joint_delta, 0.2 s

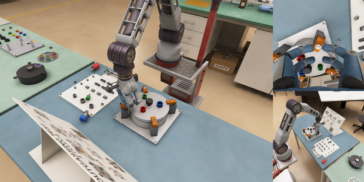R joints -9 32 100 4 55 117, 806 99 93, -12 5 -99, -35 -94 0, 19, tips 18 -17 130, 18 17 131, -18 17 131, -18 -17 131. Torso joints 421. Base. Camera 1277 475 665, -62 -45 -64, -60 80 2

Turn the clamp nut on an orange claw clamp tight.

R495504492460517239501t500500500i500500500m500500500r500500500 B500500500
